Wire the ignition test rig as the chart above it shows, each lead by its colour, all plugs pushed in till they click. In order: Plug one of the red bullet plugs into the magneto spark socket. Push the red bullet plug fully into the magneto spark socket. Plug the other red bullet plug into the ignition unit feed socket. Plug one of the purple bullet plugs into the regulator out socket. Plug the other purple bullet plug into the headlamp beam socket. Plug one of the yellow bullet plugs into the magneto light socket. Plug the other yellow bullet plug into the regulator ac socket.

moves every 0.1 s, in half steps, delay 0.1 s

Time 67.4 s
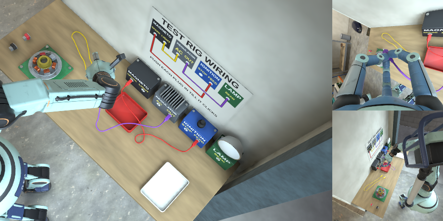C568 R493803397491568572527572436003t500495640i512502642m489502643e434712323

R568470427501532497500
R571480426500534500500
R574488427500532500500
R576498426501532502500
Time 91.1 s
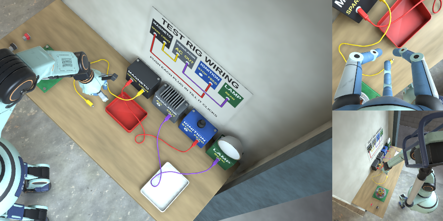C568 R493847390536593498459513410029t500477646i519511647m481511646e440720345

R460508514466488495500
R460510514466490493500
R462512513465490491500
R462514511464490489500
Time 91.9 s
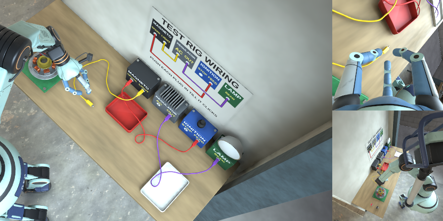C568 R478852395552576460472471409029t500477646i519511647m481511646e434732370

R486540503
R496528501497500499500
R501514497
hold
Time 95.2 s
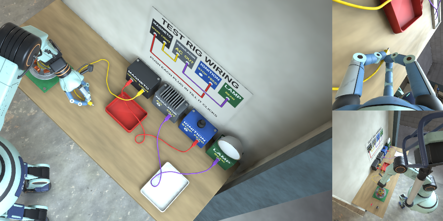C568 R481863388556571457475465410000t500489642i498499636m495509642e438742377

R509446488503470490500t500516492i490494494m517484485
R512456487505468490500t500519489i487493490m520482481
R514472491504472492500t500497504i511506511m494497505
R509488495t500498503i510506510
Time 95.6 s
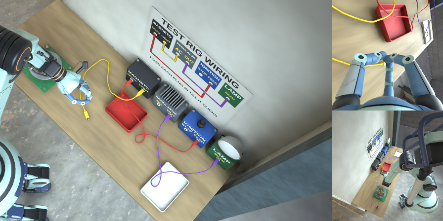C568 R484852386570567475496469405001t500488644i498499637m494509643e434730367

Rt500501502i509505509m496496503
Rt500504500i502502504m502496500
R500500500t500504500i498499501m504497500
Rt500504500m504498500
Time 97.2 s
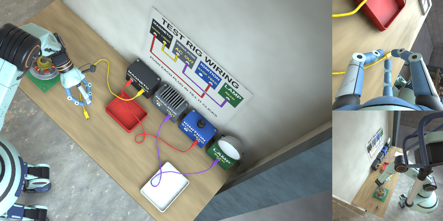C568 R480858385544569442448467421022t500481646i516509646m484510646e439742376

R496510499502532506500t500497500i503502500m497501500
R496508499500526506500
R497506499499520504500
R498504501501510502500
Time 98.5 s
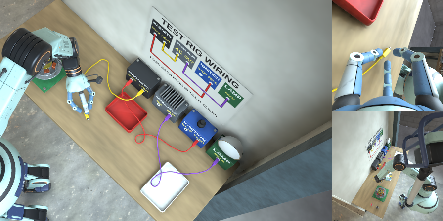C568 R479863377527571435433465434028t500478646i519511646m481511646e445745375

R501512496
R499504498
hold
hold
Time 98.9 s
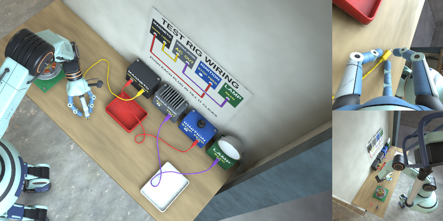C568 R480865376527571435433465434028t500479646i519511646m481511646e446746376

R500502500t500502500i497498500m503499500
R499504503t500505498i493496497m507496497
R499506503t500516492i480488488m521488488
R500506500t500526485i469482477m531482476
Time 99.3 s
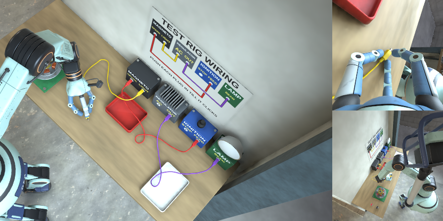C568 R480866376527571435433465434011t500485644i511506642m489507643e446747376

hold
Rt500515492i491495496m518486487
R500502500t500517490i492496496m521484483
Rt500520487i490495494m524482479
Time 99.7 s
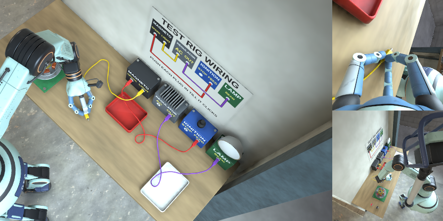C568 R480866376527571435433465434002t500487643i502501637m490508643e446747376

Rt500523485i487493491m527480475
Rm526479475
hold
Ri487493492
hold
R500494500i487494492m525478475
R502480499500498500500
R501464497499490498500t499521487i490496495m523478477
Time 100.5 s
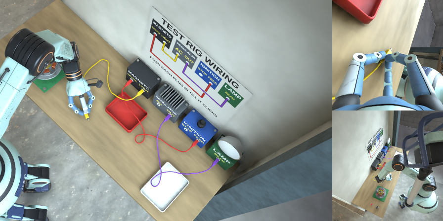C568 R480865376527571435434465434002t500487643i501501637m490507643e446747376

R501452496500478494500t499516491i497500500m517481484
R502452493499470490500i498501501
R504458492499466490500m517481484
R508466493499464490500t499517490m517480483
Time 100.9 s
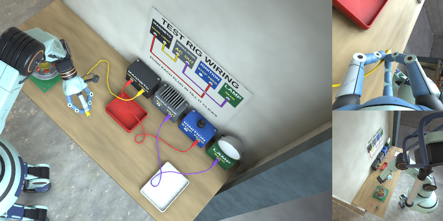C568 R480856375542568441445467423002t500486644i502501638m490507643e441738372

R510474492499464490500
R513480493499464492500
R517482494499464492500t499517490i499501501m517480483
R521486493499462492500
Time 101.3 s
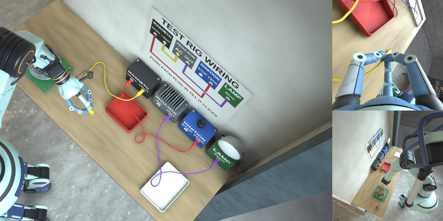C568 R484850374561565455466470411002t500486644i502501638m490507643e437731367

R525490493500462494500
R530492494501464496500t499519488i497500499m519479481
R533494492501464496500t499518489i499501500m517479482
R536494494503462497500t499519488i498500500m519478481
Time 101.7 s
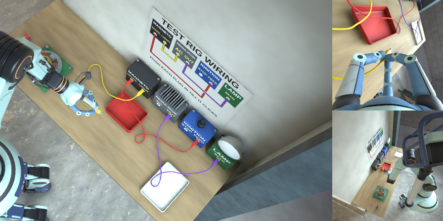C568 R490848373574562474490471405003t500486644i502501639m490507643e437728362

R540496492506462498500t499519488m519478480
R546498492506464500500t499522486i495499498m522477477
R550500493507464502500t499525483i492497495m525475473
R553500494507462502500t499522485i496499498m522476476
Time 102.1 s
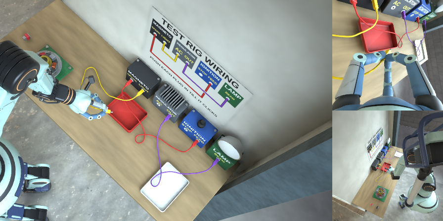C568 R499847373578562498517475405003t500487644i502501639m490507643e441725353

R555500493507462502500t499524483i493497496m525475473
R559500492507462502500t499526481i491496494m526474470
R559500492506462500500t499526482
R557500493502462499500t499525482i492497495
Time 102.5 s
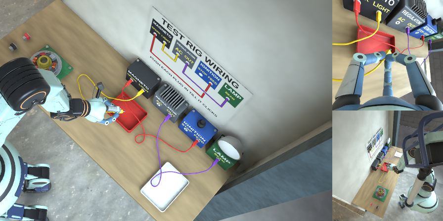C568 R513847372574563525547480414002t500487643i502501639m490507643e451724339

R557500494499462498500t499525482
R556500495497462497500t499526482
R551502495495462498500t499526482i493497496
R550502497492464496500t499526481
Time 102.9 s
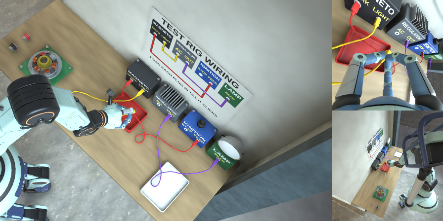C568 R523848371566563541566477429002t500487643i502502639m490507643e456726333

R549504500489464493500t499524483i496499498m524474472
R546508503487466492500t499519488i502503503m519476479
R547512507485466493500t499518488i504503503m518477480
R547516513487470492500t499518488
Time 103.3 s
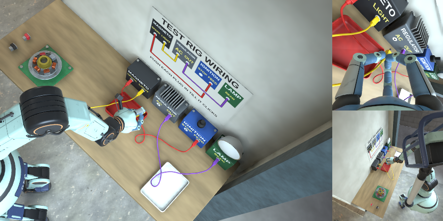C568 R533849372556564552581469450003t500487643i503502640m490507643e462729328

R542524521489478493500t499518488i501501500
R535526526492488496500t499516491i490494492m517482485
R523522524t499512494i494496495m512485490
R512514517499498498500t499510496i503501502m509486492
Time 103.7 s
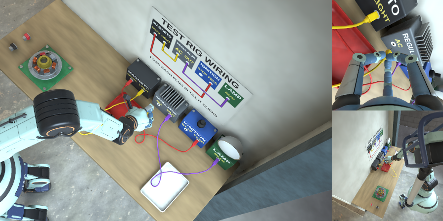C568 R542854376551566555586462465003t500486643i503502639m490507643e469736329

Rt499513493i502501501m513483488
R501500502t499517490i498499499m516482485
Rt499517490i492495494m516484486
Rt499511494i503502502m509486492
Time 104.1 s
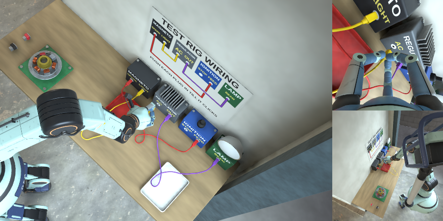C568 R543856378551566555586462466004t500486644i503502639m490507643e471738330

R503500503t499515491i499500499m514483487
R510500509t499518489i496498497m517481483
R513502512t499516491i492496495m516483486
R511506507t499512494i502501502m510484490
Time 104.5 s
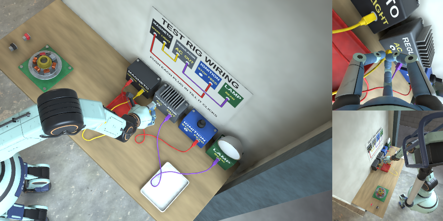C568 R544856379551566555586462466003t500486644i502501638m490507643e471739331

R509508501t499515491i500500501m514482487
R506506500t499518489i497498498m517481484
R508504504t499518489i495498497
R509502507t499518489
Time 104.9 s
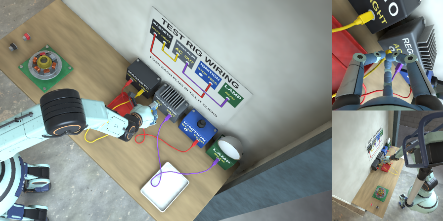C568 R546857380551566555586462466003t500486644i503502639m490507643e472740331

R507500508t499518489
Rt499520487i492496494m520479480
Rt499523485i489494492m523478477
Rt499525483i486493489m526477473
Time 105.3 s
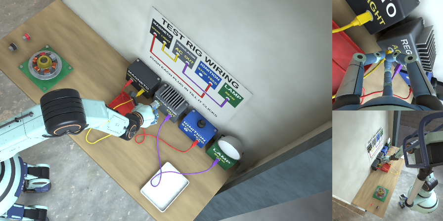C568 R547857380551566555586462465003t500487643i503501638m490506643e472741332

Rt499525483i487493490
R505502507t499525483
R508500512t499525483m526476473
R512500515
R512500517t499525483i489494492
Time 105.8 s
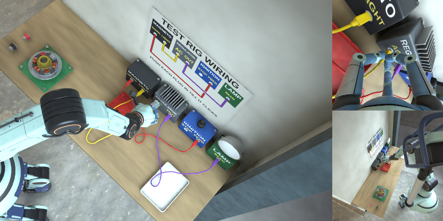C568 R547857381551566555586462465002t500487643i501501637m489506643e472741332

R512502515t499525483
Rt499525483
Rt499525482
Rt499525482i490495492
Rt499525482
R505502507t499525483i490495493
R498500501t499525483
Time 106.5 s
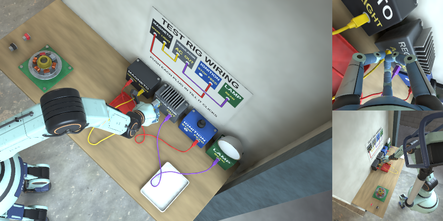C568 R548857382551566555586462465002t500486643i501500637m489506643e473741333

R497500497t499525483m527476472
R497500497t499525483
Rt499521487i495498497m522478478
Rt499520488i496499498m521478479
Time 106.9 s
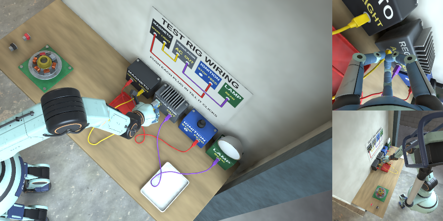C568 R547857382551566555586462465002t500487643i502501638m490506643e473741332

Rt499523485i493497495m524477475
R497500499t499512493i496498497m514489489
Rt500500499i499500500m501500500
Rt500498500i502501500m498501500
Rt500496500i504502500m496501500
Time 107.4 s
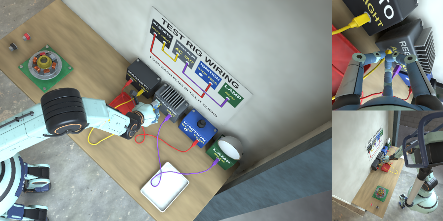C568 R547857381551566555586462465004t500485643i502501638m489508644e473741332

Ri504502501
hold
Rt500501500
Rt500498501i508505504m496502501
R496494495t500495502i512507506m495503502
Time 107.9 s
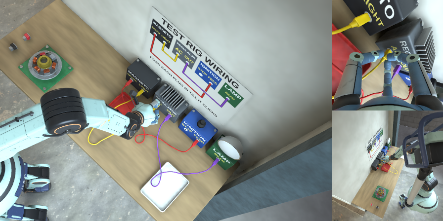C568 R547857381551566555586462465011t500482643i506503639m486509644e472741332

R490484489i512507506m495503503
R483474481t500495502i509505504m496502502
R474464475500502500500i506503502m497502501
R465454468t500496501i505503501m497502500
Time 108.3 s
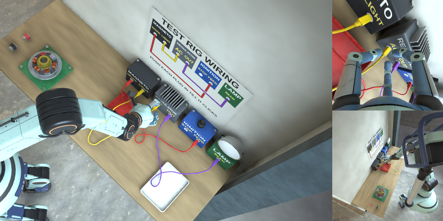C568 R544852378552566555586462465030t500476646i519511646m480512646e470738330

R458442464500504500500
R452434460499506498500t500497500i504502500m497502500
R449430457501508497500t500498500
R449432459501508496500t500497500i503502500m497501500
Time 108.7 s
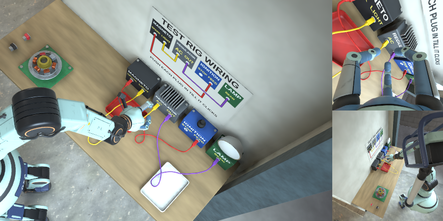C568 R535839370555565553584461462038t500473646i524513646m477514646e459726325

R455438463501506496500
R465452472499504498500m498501500
R476468479499504498500
R487482488
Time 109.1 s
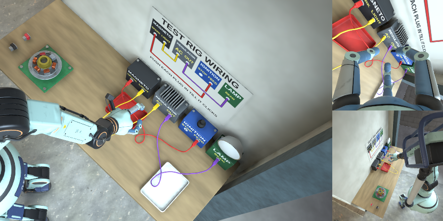C568 R526827362559563551581458458043t500470647i526515646m474515646e443716320

R497492497
hold
hold
hold
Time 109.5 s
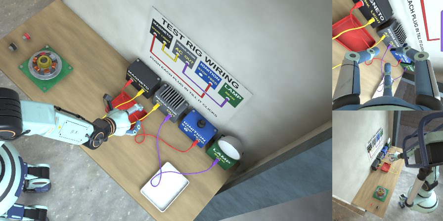C568 R525825361559563550580458458044t500470647i526515646m474515646e440714319

hold
hold
hold
hold
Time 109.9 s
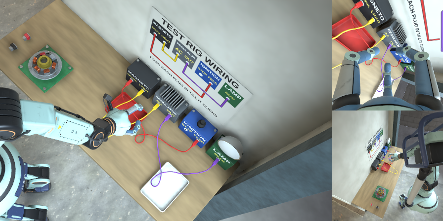C568 R525825362559563550580458458044t500470647i526515646m474515646e440714319

hold
hold
hold
hold
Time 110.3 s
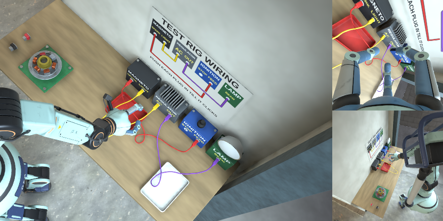C568 R525825362559563550580458458044t500470647i526515646m474515646e440714319

done
